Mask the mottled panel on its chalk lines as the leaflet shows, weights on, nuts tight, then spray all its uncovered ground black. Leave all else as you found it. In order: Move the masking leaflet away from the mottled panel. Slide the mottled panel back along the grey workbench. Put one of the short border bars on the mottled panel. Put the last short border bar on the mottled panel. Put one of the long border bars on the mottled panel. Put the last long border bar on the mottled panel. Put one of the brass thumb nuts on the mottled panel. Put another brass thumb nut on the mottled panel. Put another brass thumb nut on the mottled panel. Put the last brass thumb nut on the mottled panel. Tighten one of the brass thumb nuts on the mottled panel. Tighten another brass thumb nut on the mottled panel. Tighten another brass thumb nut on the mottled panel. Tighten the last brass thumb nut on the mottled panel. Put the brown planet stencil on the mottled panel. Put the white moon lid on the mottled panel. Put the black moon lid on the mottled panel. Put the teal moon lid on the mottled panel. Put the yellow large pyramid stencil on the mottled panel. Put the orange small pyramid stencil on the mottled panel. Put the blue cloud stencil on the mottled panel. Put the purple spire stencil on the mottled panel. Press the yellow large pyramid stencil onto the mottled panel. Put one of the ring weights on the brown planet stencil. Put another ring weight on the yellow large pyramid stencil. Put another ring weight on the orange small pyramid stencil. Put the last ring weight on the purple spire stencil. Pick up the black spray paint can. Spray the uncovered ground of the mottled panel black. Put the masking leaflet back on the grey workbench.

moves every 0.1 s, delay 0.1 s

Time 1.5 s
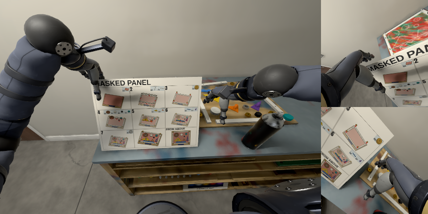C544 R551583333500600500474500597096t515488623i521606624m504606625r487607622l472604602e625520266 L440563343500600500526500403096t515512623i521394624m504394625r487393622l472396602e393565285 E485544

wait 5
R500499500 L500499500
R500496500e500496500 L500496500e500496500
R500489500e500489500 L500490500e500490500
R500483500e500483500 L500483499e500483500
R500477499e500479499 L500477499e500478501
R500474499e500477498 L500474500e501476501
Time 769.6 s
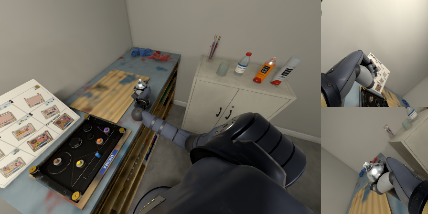C549 R463614396444504583583493556031t511524622i520575624m504566624r488570621l472602603e537627304 L377589219500491600597524502000t521456581i517452625m506457575r490460566l478461560e380529165 E460549

hold
hold
hold
hold
hold
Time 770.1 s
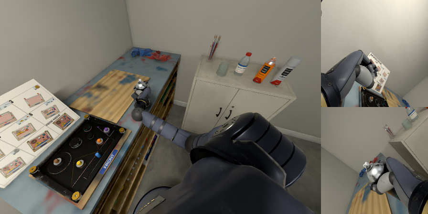C549 R463614396444504583583493556031t511524622i520575624m504566624r488570621l472602603e537627304 L377589219500491600597524502000t521456581i517452625m506457575r490460566l478461560e380529165 E460549

hold
R500500500500500501500
R500504500499500502500
R499507500499499504500
R499507500
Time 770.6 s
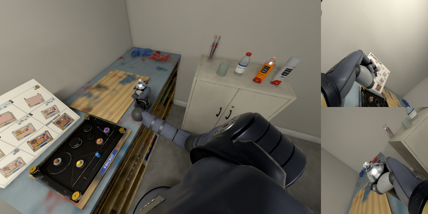C549 R463615396444504583583495556031t511524622i520575624m504566624r488570621l472602603e537627304 L377589219500491600597524502000t521456581i517452625m506457575r490460566l478461560e380529165 E460549

R500506500500500502500m500497499
R500506499
R500506499t503519496i500489499r500498500
Rt501507499i500496500m500499500r500499500
R501501500t500499500i500501500m500501500r500501500
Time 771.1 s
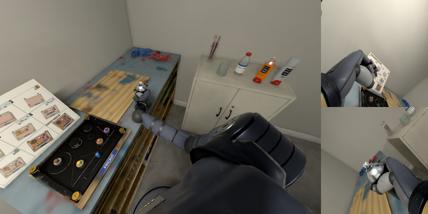C549 R463619396444502583583498556032t511523622i520575624m504565624r488570621l472602603e536627303 L377589219500491600597524502000t521456581i517452625m506457575r490460566l478461560e380529165 E460549

Rt500499500i500502500m500503500r500502500
Rt500498500i500503500m500504500r500504500
Rt500498500i500503500m500505500r500504500
Rt502487502i500513501m500518501r500513500l500501500
Rt504478502i500524500m500520501r500520500l500501499
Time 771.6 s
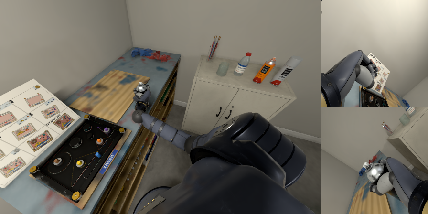C549 R463619396444502583583498556041t511518622i521579624m504570625r488574621l472602603e536627303 L377589219500491600597524502000t521456581i517452625m506457575r490460566l478461560e380529165 E460549

Rt505475501i500519501m500524501r500520500l500501499
Rt502485500i500508500m500517500r499514500
Ri501500500r499509500
Rt499500500i500499500
Rr500502500
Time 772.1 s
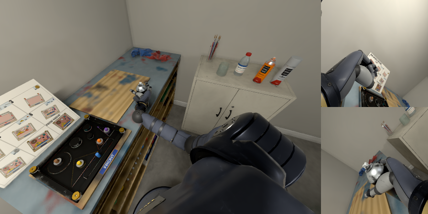C549 R463619397444502583583498556092t515492624i521600626m504599626r487599622l473601604e536627303 L377589219500491600597524502000t521456581i517452625m506457575r490460566l478461560e380529165 E460549

Rt500501500
hold
hold
hold
R506500490t500495499i500504499m500505500r500505500
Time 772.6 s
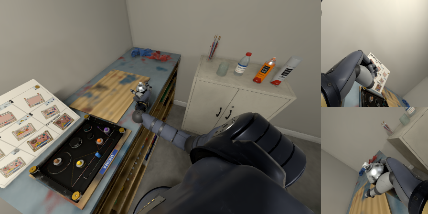C549 R463619396444502583583498556091t515493624i521600625m504600626r487601622l473601604e536627303 L377589219500491600597524502000t521456581i517452625m506457575r490460566l478461560e380529165 E460549

R513500480t500494499i500506499m500507500r500506500
R518499475
R519499473e525504485
R520499471
R520495470
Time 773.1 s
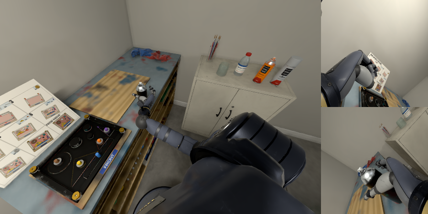C549 R470619386444502583583498556096t515488623i521605625m504606626r487607622l473601604e545629297 L377589219500491600597524502000t521456581i517452625m506457575r490460566l478461560e380529165 E460549

R519480472
R516464476
R510449486e505498503
R504440495e492498514
R500438500e482498520
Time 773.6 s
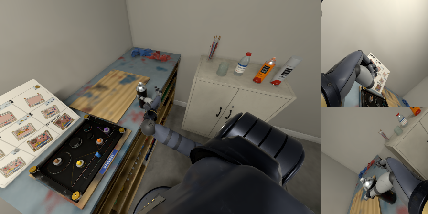C549 R479604373444502583583498556096t515488623i521604625m504607626r487607622l473601604e554629291 L377589219500491600597524502000t521456581i517452625m506457575r490460566l478461560e379529166 E460549

R499443501
R500455501
R501470500
R501485500
R500496500
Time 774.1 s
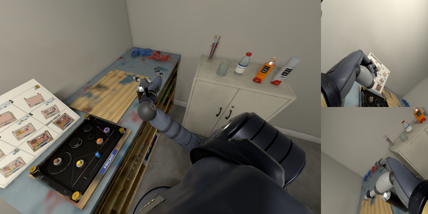C549 R479577373444502583583498556096t515488623i521604625m504607626r487607622l473601604e544628300 L377589219500491600597524502000t521456581i517452625m506457575r490460566l478461560e380529165 E460549

hold
hold
hold
hold
hold
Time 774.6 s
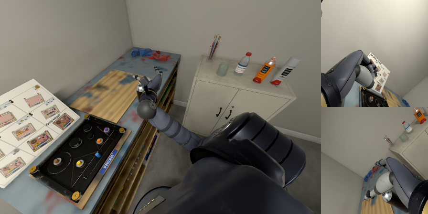C549 R479576373444502583583498556096t515488623i521604625m504607626r487607622l473601604e544628301 L377589219500491600597524502000t521456581i517452625m506457575r490460566l478461560e380529165 E460549

hold
hold
hold
hold
hold
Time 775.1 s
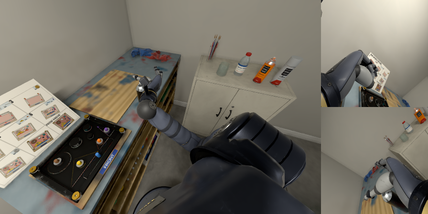C549 R479576373444502583583498556096t515488623i521604625m504607626r487607622l473601604e544628301 L377589219500491600597524502000t521456581i517452625m506457575r490460566l478461560e380529165 E460549

hold
hold
hold
hold
hold
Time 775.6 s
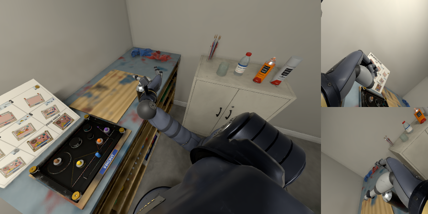C549 R479576373444502583583498556096t515488623i521604625m504607626r487607622l473601604e544628301 L377589219500491600597524502000t521456581i517452625m506457575r490460566l478461560e380529165 E460549

hold
hold
hold
hold
hold
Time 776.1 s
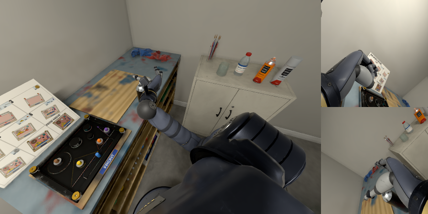C549 R479576373444502583583498556096t515488623i521604625m504607626r487607622l473601604e544628301 L377589219500491600597524502000t521456581i517452625m506457575r490460566l478461560e380529165 E460549

hold
hold
hold
hold
hold
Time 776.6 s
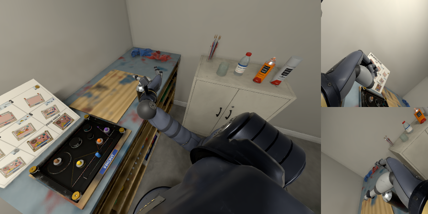C549 R479576373444502583583498556096t515488623i521604625m504607626r487607622l473601604e544628301 L377589219500491600597524502000t521456581i517452625m506457575r490460566l478461560e380529165 E460549

hold
hold
hold
hold
hold
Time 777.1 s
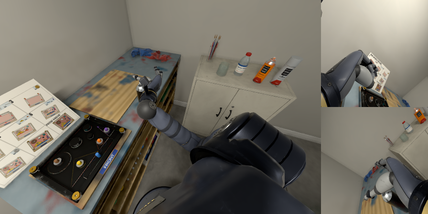C549 R479576373444502583583498556096t515488623i521604625m504607626r487607622l473601604e544628301 L377589219500491600597524502000t521456581i517452625m506457575r490460566l478461560e380529165 E460549

hold
hold
hold
hold
hold
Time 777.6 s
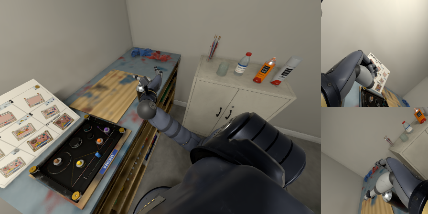C549 R479576373444502583583498556096t515488623i521604625m504607626r487607622l473601604e544628301 L377589219500491600597524502000t521456581i517452625m506457575r490460566l478461560e380529165 E460549

B500500499
B500500492
B500500477
R501500501 B500500460
L501500502 B500500446
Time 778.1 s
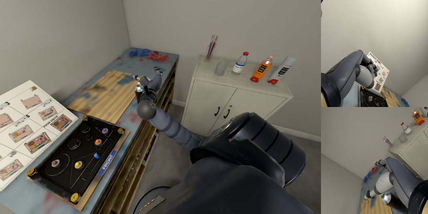C549 R479576373444502583583498556096t515488623i521604625m504607626r487607622l473601604e544628301 L377589219500491600597524502000t521456581i517452625m506457575r490460566l478461560e380529166 E460549

R502500501 L501500503 B500500439
R502500500 B500500438
B500500444
B500500455
B500500471
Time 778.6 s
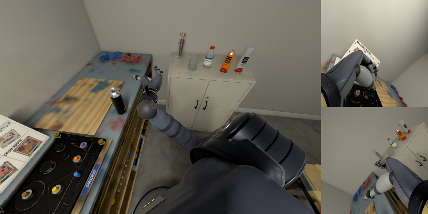C549 R480576373444502583583498556096t515488623i521604625m504607626r487607622l473601604e544628300 L377589220500491600597524502000t521456581i517452625m506457575r490460566l478461560e380529165 E460549

R499500500 L500500498
R498500499
R498499499 L499500498
hold
hold
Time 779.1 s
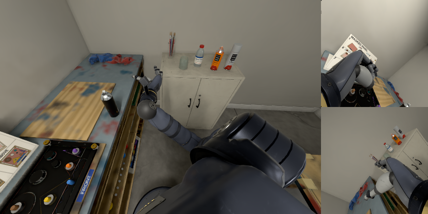C549 R479576373444502583583498556096t515488623i521604625m504607626r487607622l473601604e544628301 L377589219500491600597524502000t521456581i517452625m506457575r490460566l478461560e380529165 E460549

hold
hold
hold
hold
E501500
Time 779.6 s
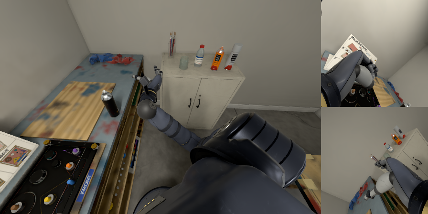C549 R479576373444502583583498556096t515488623i521604625m504607626r487607622l473601604e544628301 L377589219500491600597524502000t521456581i517452625m506457575r490460566l478461560e380529165 E460549

E512500
E536500
E569500
E601500
E626500
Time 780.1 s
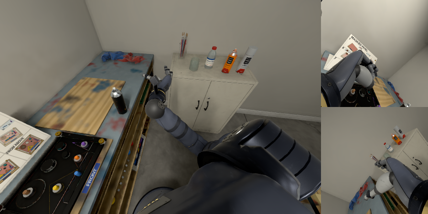C549 R498576374455502589589498545096t515488623i521604625m504607626r487607622l473601604e552628294 L377589235513491599596524489000t521456581i517452625m506457575r490460566l478461560e372529181 E467549

E641500
E644500
E635500
E614500
E584500
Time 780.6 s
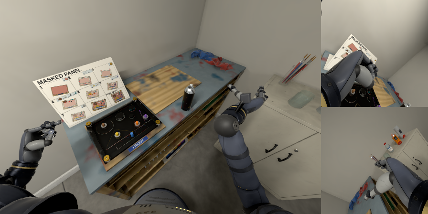C549 R593576338526502597597498474096t515488623i521604625m504607626r487607622l473601604e580628242 L410589315575491565565524428000t521456581i517452625m506457575r490460566l478461560e371529277 E509549

E549500
hold
hold
hold
hold
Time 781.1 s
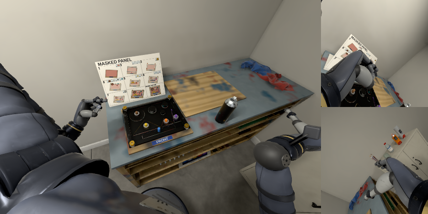C549 R620576306553502585585498447096t515488623i521604625m504607626r487607622l473601604e580628218 L438589337591491540541524412000t521456581i517452625m506457575r490460566l478461560e390529313 E526549

hold
hold
hold
hold
hold
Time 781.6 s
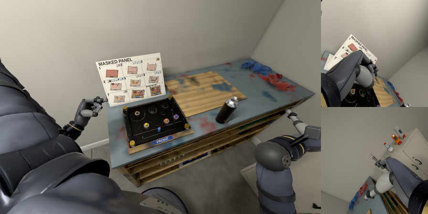C549 R620576306553502585585498447096t515488623i521604625m504607626r487607622l473601604e580628218 L438589337591491540541524412000t521456581i517452625m506457575r490460566l478461560e390529313 E526549

hold
hold
hold
hold
hold
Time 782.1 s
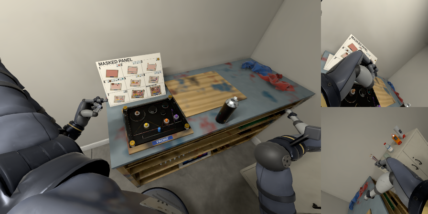C549 R620576306553502585585498447096t515488623i521604625m504607626r487607622l473601604e580628218 L438589337591491540541524412000t521456581i517452625m506457575r490460566l478461560e390529313 E526549

hold
hold
hold
Li500499500
Lt500500509i499490503m500500505
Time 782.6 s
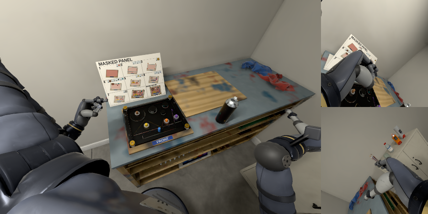C549 R620576306553502585585498447096t515488623i521604625m504607626r487607622l473601604e580628218 L438589337591491540541524412000t521456581i517452625m506457575r490460566l478461560e390529313 E526549

Lt498510531i500473505m499496523
Lt495535542i501455502m499472543l501500500
Lt495553531i505459498m500449543
Lt496546512i505474497m501443525l501500500
Lt499524500i504485496m501468507
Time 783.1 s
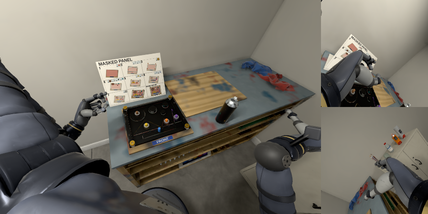C549 R620576306553502585585498447096t515488623i521604625m504607626r487607622l473601604e580628218 L438589337591491540541524412050t517486623i518410628m505432618r490460566l478461560e390529313 E526549

Lt500509499i503490497m501483500
hold
hold
hold
hold
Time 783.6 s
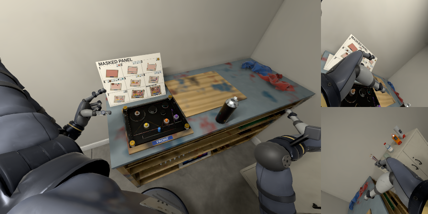C549 R620576306553502585585498447096t515488623i521604625m504607626r487607622l473601604e580628218 L438589337591491540541524412096t515512623i523398625m506394625r490460566l478461560e390529313 E526549

hold
hold
hold
L501500500
L502501501500501500500
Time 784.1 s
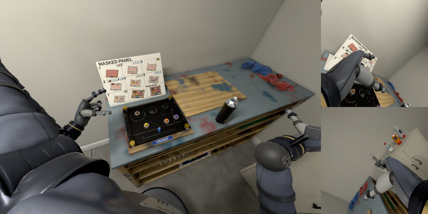C549 R620576306553502585585498447096t515488623i521604625m504607626r487607622l473601604e580628218 L438589337591491540541524412096t516512623i523398625m506394625r490460566l478461560e390529313 E526549

L504502503499502501500
L506503504498503501500e497498496
L508504506498503502500e495499493
L510505507498504502500e495499494
L512506508498505503500e496499495
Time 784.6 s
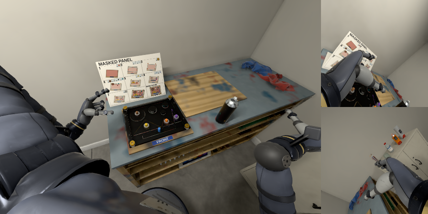C549 R620576306553502585585498447096t515488623i521604625m504607626r487607622l473601604e580628218 L441590339593493537537523410096t516512623i523398625m506394625r490460566l478461560e389529311 E526549

L513506509498505504500e495500493
L514507510497506504500e494500492
L516507512497506505500e494500492
L517507513497506506500e494500492
L517507514497507507500e493499491
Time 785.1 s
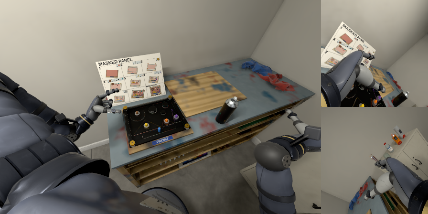C549 R620576306553502585585498447096t515488623i521604625m504607626r487607622l473601604e580628218 L449594344596501527526521406096t516512623i523398625m506394625r490460566l479461560e385529307 E526549

L517507515497507508500e493501490
L517506516497506509500e493502490
L517505518497506510500e493503490
L516504519497506510500e492504490
L514504520497505511500e493505491
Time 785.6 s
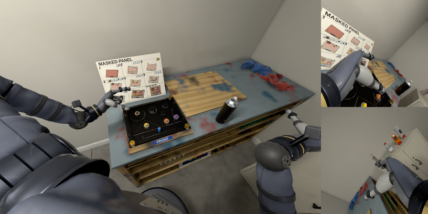C549 R620576306553502585585498447096t515488623i521604625m504607626r487607622l473601604e580628218 L458599352598517514511518402096t516512623i523398625m506394625r490460566l479461560e381530302 E526549

L512502522497504513500e493505491
L510500523497503513500e493506491
L507498524497502514500e494508492
L505497524497501514500e495509494
L502496523497500515500e495509494
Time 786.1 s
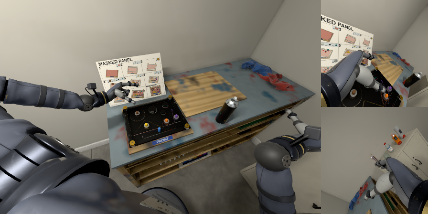C549 R620576306553502585585498447096t515488623i521604625m504607626r487607622l473601604e580628218 L464600364592539505499513401096t516512623i523398625m506394625r490460566l479461560e378535297 E526549

L499497521497499515500e496511496
L497498518497499516500e496513496
L496500515496499517500e498514500
L493501513496498517500e499515501
L492500510496498517500e500514502
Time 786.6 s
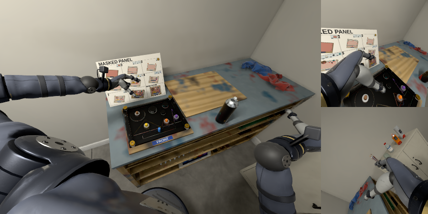C549 R620576306553502585585498447096t515488623i521604625m504607626r487607622l473601604e580628218 L464600375577564502497506400096t516512623i523398625m506394625r490460566l479461560e376542296 E526549

L491498510496498517500e500514504
L490496509496497517500
L489493508496497517500
L486491507496496517500
L485488507497495516500
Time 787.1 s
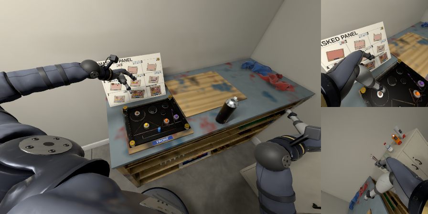C549 R620576306553502585585498447096t515488623i521604625m504607626r487607622l473601604e580628218 L457599380553585499501498400096t516512623i523398625m506394625r490460566l479461560e376549298 E526549

L486486505497495514500
L485485503497495514500
Re501500500 L485484502497495513500e506504510
L485482501497494512500e506501510
L485480501498494512500
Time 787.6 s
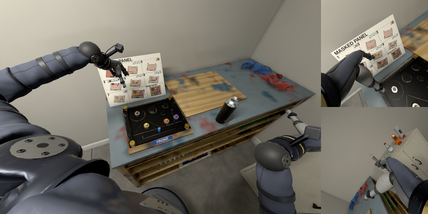C549 R620576306553502585585498447096t515488623i521604625m504607626r487607622l473601604e580628218 L448592382529596497512493401096t516512623i523398625m506394625r490460566l479461560e379553303 E526549

L486482499498494511500
L487483498498494509500
L489483497498495508500
L490484496498496507500e504498508
L491486496498496506500e503496506
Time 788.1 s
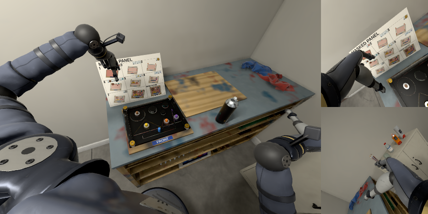C549 R620576306553502585585498447096t515488623i521604625m504607626r487607622l473601604e580628218 L440583382511599496524493403096t516512623i523398625m506394625r490460566l479461560e382554307 E526549

L493488497499496505500
L494491497499497504500
L495493498499498503500
L497495499499498502500
L499497499
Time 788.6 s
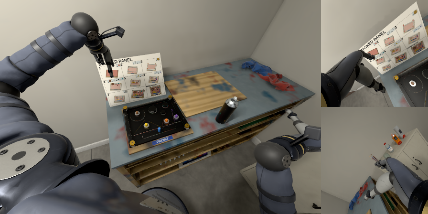C549 R620576306553502585585498447096t515488623i521604625m504607626r487607622l473601604e580628218 L436576380503600494531493405096t516512623i523398625m506394625r490460566l479461560e383552309 E526549

hold
hold
hold
hold
hold
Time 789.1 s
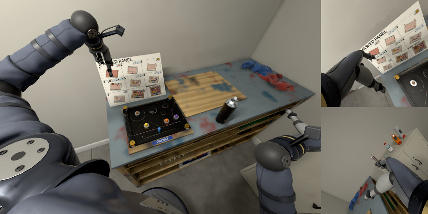C549 R620576306553502585585498447096t515488623i521604625m504607626r487607622l473601604e580628218 L435576380503600493532493405096t516512623i523398625m506394625r490460566l479461560e384552310 E526549

hold
hold
hold
hold
hold
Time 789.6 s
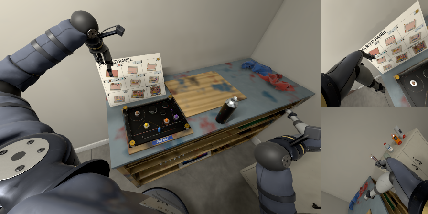C549 R620576306553502585585498447096t515488623i521604625m504607626r487607622l473601604e580628218 L435576380503600493532493405096t516512623i523398625m506394625r490460566l479461560e384552310 E526549

hold
hold
hold
hold
hold
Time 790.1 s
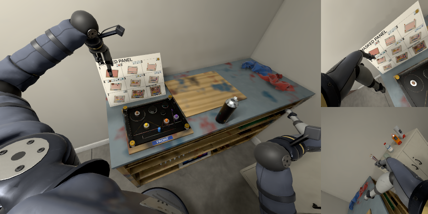C549 R620576306553502585585498447096t515488623i521604625m504607626r487607622l473601604e580628218 L435576380503600493532493405096t516512623i523398625m506394625r490460566l479461560e384552310 E526549

hold
hold
hold
L502500510500500499500
L504500523500500498500t499492501i501502500m500504500
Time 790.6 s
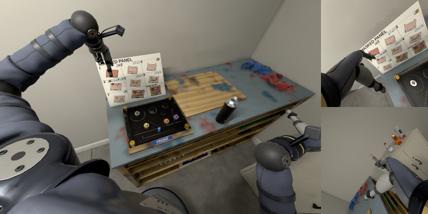C549 R620576306553502585585498447096t515488623i521604625m504607626r487607622l473601604e580628218 L435576380503600493532493405096t516512623i523398625m506394625r490460566l479461560e384552310 E526549

L506501537500500497500t499484501i501510500m500512500
L508502548500500496500t500485501
L510503554500500496500t500488500m500512500e531503530
L511503557500500497500t500489500i500507499m500512500
L512503557t500493500i500511500m500512500
